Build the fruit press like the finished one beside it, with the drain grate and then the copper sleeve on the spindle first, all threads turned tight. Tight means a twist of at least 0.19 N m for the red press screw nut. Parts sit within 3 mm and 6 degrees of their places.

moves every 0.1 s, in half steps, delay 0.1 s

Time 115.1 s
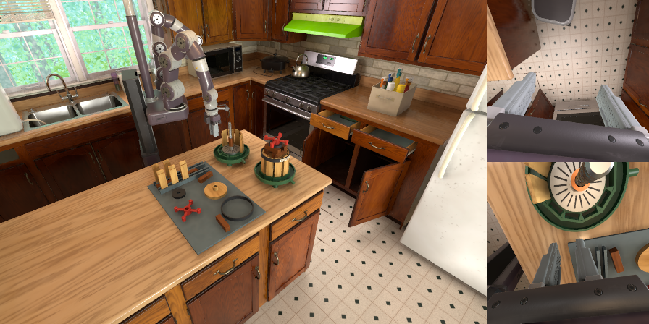C535 R456673571500600501559501420026e434550583 L425629715500600499462501592094e371534692

R422500389
R422502389
R420504388
R422506389498498502500
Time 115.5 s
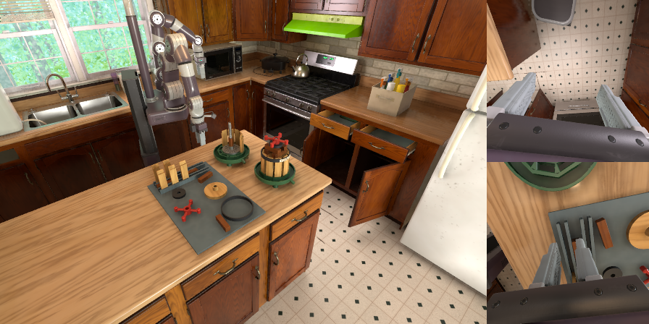C535 R440673548501600502560501420026e424552570 L425629715500600499462501592094e371534692

R427508396
R433512405
R448514429
R465514453498498502500
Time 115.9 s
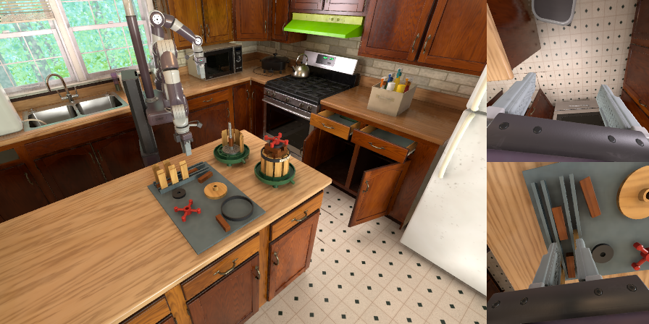C535 R426675526501600502561501421026e415556557 L425629715500600499462501592094e371534692

R482514478
R495512493
R500506502
hold
